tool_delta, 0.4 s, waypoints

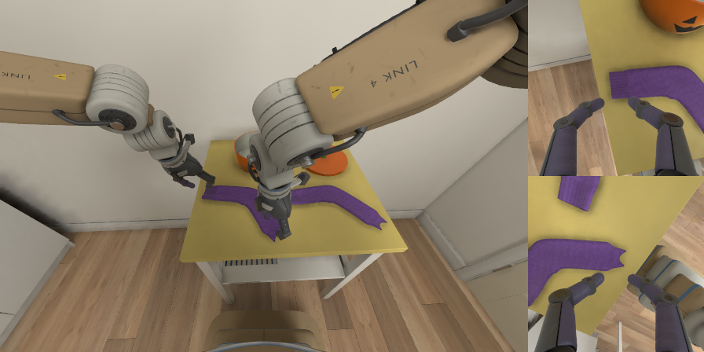R 22 404 226, 1 100 5, 51 4 -86, 34, tips 0 -25 146, 0 25 146. L -192 410 356, 7 96 27, 99 -4 -12, 34, tips 0 26 146, 0 -25 147. Base. Head 0 46. Camera 479, 0 72 69, 100 0 0

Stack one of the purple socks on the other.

R515498554500500501501t500500500i500500500 L513505553500501499500t500500500i500500500 B500500500
